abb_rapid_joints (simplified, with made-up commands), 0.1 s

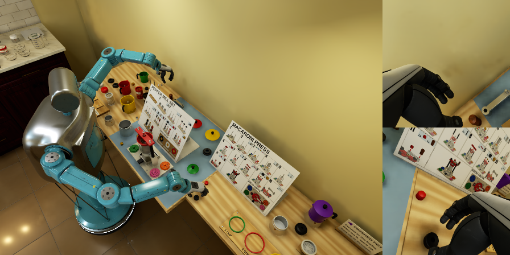R joints 89 32 -75 53 70 -55 12, 721 -276 49, 0 0 -100, 99 17 0, 44, tips 15 17 124, 24 76 125, 6 76 125. L joints 140 70 -119 98 70 -82 68, 539 476 205, 0 0 -100, -75 -66 -1, 33, tips 15 -23 124, 24 -71 125, 7 -71 125. Torso joints 253. Base. Camera 695 -840 1199, 0 67 -75, 100 -1 0
T_ROB_R: MoveAbsJ [88.6,31.8,-75.0,52.5,70.1,-54.8,11.6], v10, fine, tool0;
T_ROB_R: g_MoveTo 44.0;
T_ROB_R: Set_thumb [15.3,17.2,124.4];
T_ROB_R: Set_index [24.1,76.4,125.0];
T_ROB_R: Set_middle [6.4,76.0,125.2];
T_ROB_L: MoveAbsJ [139.6,69.6,-119.4,98.5,69.6,-81.7,67.9], v10, fine, tool0;
T_ROB_L: g_MoveTo 32.7;
T_ROB_L: Set_thumb [15.2,-23.0,124.5];
T_ROB_L: Set_index [24.1,-70.6,125.4];
T_ROB_L: Set_middle [7.0,-70.8,125.0];
Set_torso [253.3];
Set_base [0.0,0.0,0.0];

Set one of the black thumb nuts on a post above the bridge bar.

T_ROB_R: MoveAbsJ [86.4,31.5,-75.2,52.3,68.6,-52.3,12.1], v150, fine, tool0;
T_ROB_R: g_MoveTo 37.4;
T_ROB_R: Set_thumb [15.3,22.2,124.4];
T_ROB_R: Set_index [24.1,73.4,125.0];
T_ROB_R: Set_middle [6.4,72.0,125.2];
T_ROB_L: g_MoveTo 32.6;
T_ROB_L: Set_thumb [15.1,-23.1,124.5];
T_ROB_L: Set_index [23.3,-70.3,125.4];
T_ROB_L: Set_middle [7.0,-70.7,125.1];
Set_base [-0.1,0.1,0.0];
